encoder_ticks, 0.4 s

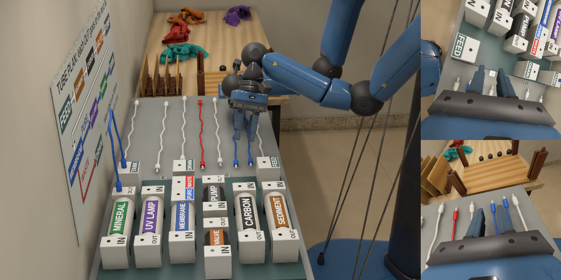R joints 5 5 91 -60 -107 -86, 395 -432 61, -33 -80 -50, -92 38 0, 29. L joints -39 26 88 -32 -110 -74, 543 -9 130, 32 39 -87, 94 -23 24, 29. Torso joints 726. Base. Camera 1101 1200 848, -31 -82 -48, -93 37 -3
2111,2103,3079,1365,826,1068,29,1609,2343,3052,1682,793,1202,29,726,0,0,2048

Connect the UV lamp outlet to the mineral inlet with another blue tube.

2110,2104,3077,1365,826,1069,29,1609,2344,3050,1682,794,1203,29,726,-2,1,2048
